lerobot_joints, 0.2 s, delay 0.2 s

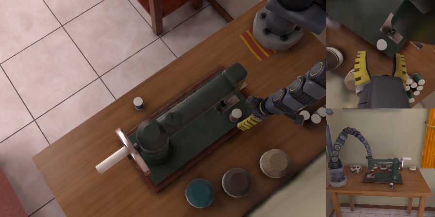R joints -7 13 -26 27 38 12 87, 362 62 90, 6 -32 -94, -98 -18 -1, 57. Camera 693 37 941, -24 -20 -95, -56 83 -4
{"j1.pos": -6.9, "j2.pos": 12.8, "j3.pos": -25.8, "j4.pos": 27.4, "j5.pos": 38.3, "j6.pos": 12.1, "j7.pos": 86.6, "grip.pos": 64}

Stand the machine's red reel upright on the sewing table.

{"j1.pos": -6.2, "j2.pos": 13.3, "j3.pos": -25.5, "j4.pos": 27.5, "j5.pos": 38.1, "j6.pos": 11.3, "j7.pos": 86.0, "grip.pos": 63}
